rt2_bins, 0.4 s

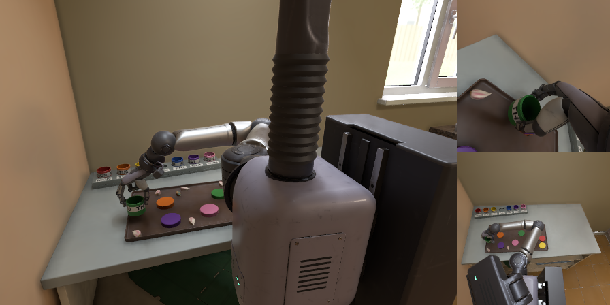R 345 -391 65, 0 0 -100, 99 -14 0, 45, tips 12 10 104, 20 68 105, 6 68 105, -8 34 51. Base. Camera 193 301 461, -17 -92 -35, -98 18 0

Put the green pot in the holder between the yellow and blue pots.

0 120 70 150 129 129 106 158 128 128 128 128 128 128 128 128 128 128 128 126 128 128 128
